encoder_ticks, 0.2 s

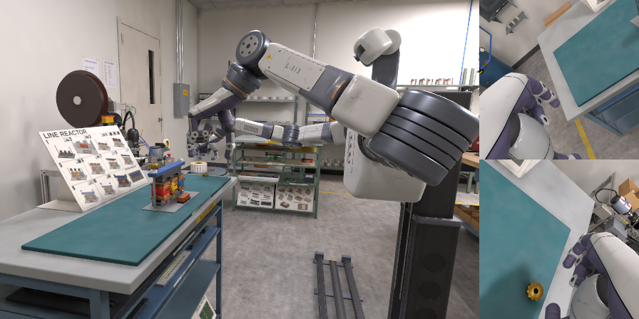R joints 73 44 -54 58 61 -66 9, 735 -415 953, 0 -1 -100, 100 -1 0, 31, tips 16 15 107, 16 78 108, 6 43 74, -10 40 66, -21 39 59. L joints 126 81 -97 118 86 -83 36, 470 370 1124, 0 0 -100, -100 0 0, 45, tips 15 -6 124, 15 -88 126, 7 -44 74, -10 -40 66, -21 -39 60. Torso joints 648. Base. Camera 277 977 1223, 20 -96 -18, -98 -21 2
2879,2551,1430,2711,2743,1293,2147,31,16,15,107,16,78,108,6,43,74,-10,40,66,-21,39,59,3483,2973,948,3385,3031,1100,2461,45,15,-6,124,15,-88,126,7,-44,74,-10,-40,66,-21,-39,60,648,0,0,2048

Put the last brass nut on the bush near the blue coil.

2850,2556,1420,2712,2745,1330,2151,31,15,15,107,15,79,108,6,43,74,-10,40,66,-21,39,59,3483,2973,948,3386,3031,1100,2461,45,15,-6,124,15,-88,126,7,-44,74,-10,-40,66,-21,-39,59,648,0,0,2048
